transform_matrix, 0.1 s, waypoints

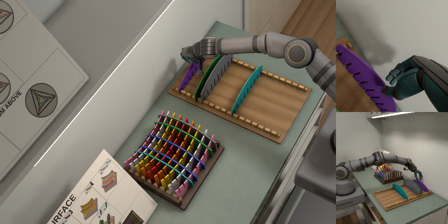R 713 -68 94, 5 -29 -95, 100 2 5, 13, tips 12 27 105, 17 52 105, 4 52 106. Base. Camera 9 821 1453, 40 -39 -83, -82 -55 -14
matrix: -0.007 0.999 0.050 0.713 0.956 0.021 -0.294 -0.068 -0.294 0.046 -0.955 0.094; gripper: 0.013; thumb: 0.012 0.027 0.105; index: 0.017 0.052 0.105; middle: 0.004 0.052 0.106
base: 0.000 0.000 0.000

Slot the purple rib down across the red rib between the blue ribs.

matrix: -0.004 0.998 0.055 0.713 0.955 0.020 -0.297 -0.068 -0.297 0.051 -0.953 0.079
